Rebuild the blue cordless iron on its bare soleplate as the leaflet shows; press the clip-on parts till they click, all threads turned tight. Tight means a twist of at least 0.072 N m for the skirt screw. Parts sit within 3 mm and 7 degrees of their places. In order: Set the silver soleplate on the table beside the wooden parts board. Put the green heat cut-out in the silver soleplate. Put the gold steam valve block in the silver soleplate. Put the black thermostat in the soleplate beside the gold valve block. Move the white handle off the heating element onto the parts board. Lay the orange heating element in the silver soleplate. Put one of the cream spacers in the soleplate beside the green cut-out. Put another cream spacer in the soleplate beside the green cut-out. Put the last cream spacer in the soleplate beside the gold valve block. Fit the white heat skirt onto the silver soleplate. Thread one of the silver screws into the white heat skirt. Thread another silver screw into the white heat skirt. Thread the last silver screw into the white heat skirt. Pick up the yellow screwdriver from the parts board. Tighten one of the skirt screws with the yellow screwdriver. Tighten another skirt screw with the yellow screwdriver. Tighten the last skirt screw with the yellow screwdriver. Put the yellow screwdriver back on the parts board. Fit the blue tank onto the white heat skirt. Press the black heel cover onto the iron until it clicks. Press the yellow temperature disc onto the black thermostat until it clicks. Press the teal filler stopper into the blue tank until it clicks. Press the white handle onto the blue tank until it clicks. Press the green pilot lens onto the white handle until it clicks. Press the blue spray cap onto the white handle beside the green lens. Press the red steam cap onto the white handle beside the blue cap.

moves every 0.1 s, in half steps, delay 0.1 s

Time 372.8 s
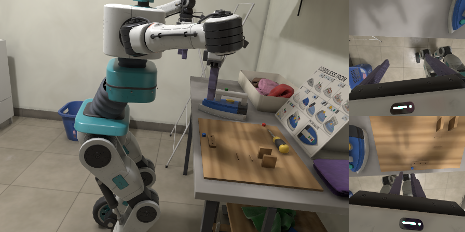C521 R541578497501600501476501403027e532515424 L516564632500600500514500401128e458523672

R489590473
R496594492e499536494
R498580499e504528501
R500558500e504522501
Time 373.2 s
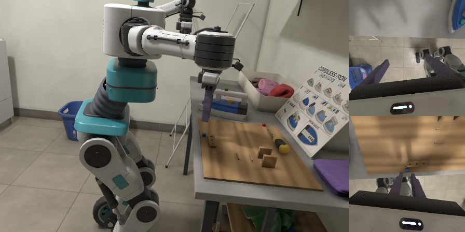C521 R539595492500600500477500403027e527524417 L516564632500600500514500401128e458523672

R500532500e501512498
hold
hold
hold
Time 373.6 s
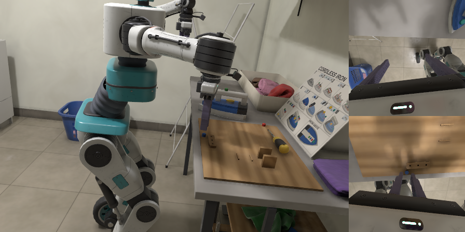C521 R539604491500600500476500403027e528526418 L516564632500600500514500401128e458523672

hold
hold
hold
R502498501
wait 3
R500520500
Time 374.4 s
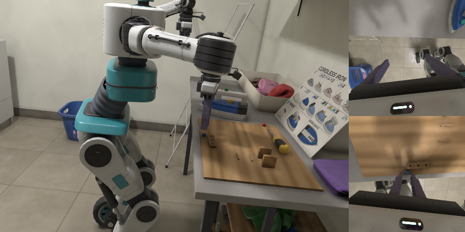C521 R539603492500600500476500403027e528526418 L516564632500600500514500401128e458523672

R500538500
R498538499
R500528500
R500514500
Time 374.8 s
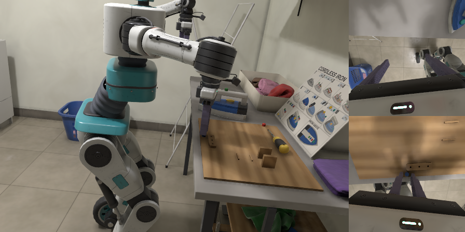C521 R539609492500600500476500403027e528529418 L516564632500600500514500401128e458523672

hold
hold
R500500500500500500472
hold
hold
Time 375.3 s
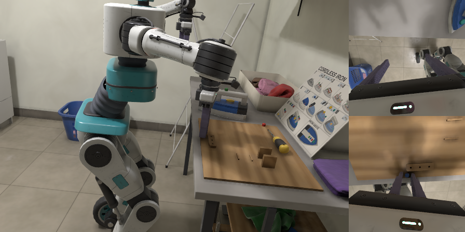C521 R539611492500600500476500403027e528530418 L516564632500600500514500401128e458523672

hold
hold
hold
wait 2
R500470500
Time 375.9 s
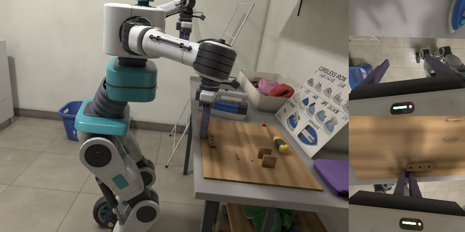C521 R539611492500600500476500403014e529530419 L516564632500600500514500401128e458523672

R500436500
R500412500
R500400500
R502394504e499450504
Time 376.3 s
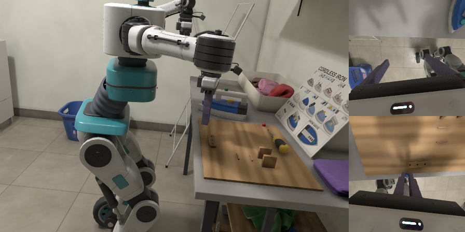C521 R539596492501600500477500403014e527525417 L516564632500600500514500401128e458523672

R504398514e509448515
R513420544
R524446576
R532474595
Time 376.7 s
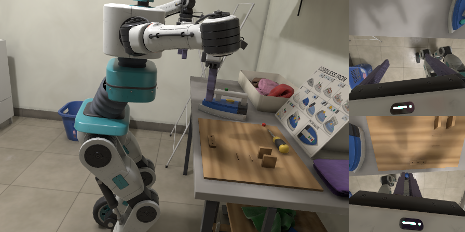C521 R540578496500600500477500403014e530515422 L516564632500600500514500401128e459523672

R534492602
R532500603e550482597
R534500604
R536500606
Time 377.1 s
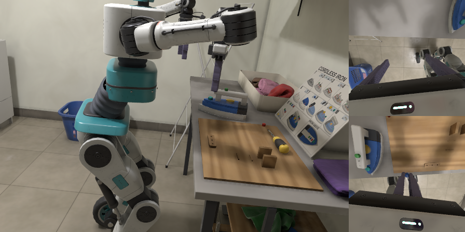C521 R548574520499600499477499403014e544510443 L516564632500600500514500401128e459523672

R534502604
R535502603
R535502603
R534500602
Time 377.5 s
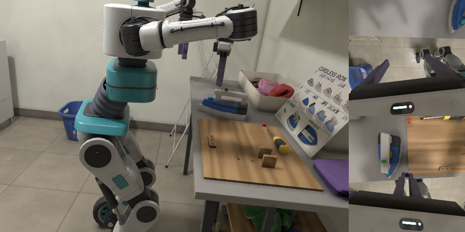C521 R555574543499600499477499403014e551509466 L516564632500600500514500401128e459523672

R532504598
R525518574
R518530545
R511522519
